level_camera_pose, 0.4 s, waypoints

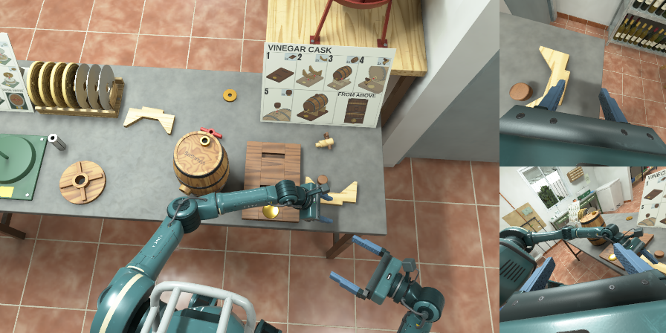R 239 1054 158, -82 20 54, 57 25 78, 110. L 253 1316 352, 71 71 -5, -7 0 -100, 64. Base. Camera 1377, 0 93 36, 100 0 0
R560763289418520554557525578110 L563829338571571495493500400064 B500500500

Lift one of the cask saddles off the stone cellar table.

R560763290 L561830343570571495494500400064
